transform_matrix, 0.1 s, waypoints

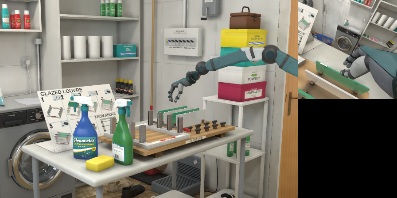R 408 -713 172, 38 -7 -92, -2 -100 6, 17, tips 15 31 125, 21 63 125, 4 63 125. Base. Camera 1953 626 520, -70 -69 -17, -70 71 1
matrix: 0.926 -0.022 0.378 0.408 0.004 -0.998 -0.068 -0.713 0.378 0.064 -0.924 0.172; gripper: 0.017; thumb: 0.015 0.031 0.125; index: 0.021 0.063 0.125; middle: 0.004 0.063 0.125
base: 0.000 0.000 0.000

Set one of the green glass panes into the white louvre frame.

matrix: 0.927 -0.019 0.376 0.408 0.007 -0.998 -0.068 -0.713 0.376 0.066 -0.924 0.142; thumb: 0.015 0.031 0.124
base: 0.000 0.000 0.001
